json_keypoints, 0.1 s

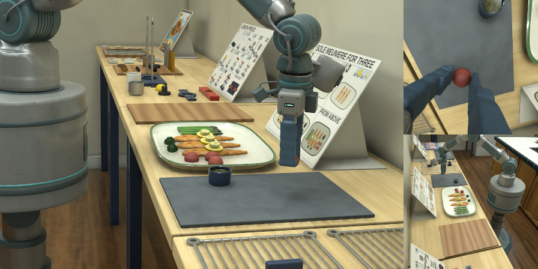R 540 -446 90, 6 7 -100, 56 82 9, 34. Base. Camera 9 -1530 430, 29 93 -25, 96 -29 3
{"arm": {"points": [533.7, -454.7, 209.5, 525.3, -468.2, 87.6, 555.5, -424.1, 92.4]}, "base": [0.0, 0.0, 0.000]}

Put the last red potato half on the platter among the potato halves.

{"arm": {"points": [505.2, -402.2, 210.1, 495.4, -410.7, 88.4, 532.5, -381.2, 92.7]}, "base": [0.0, 0.1, 0.000]}
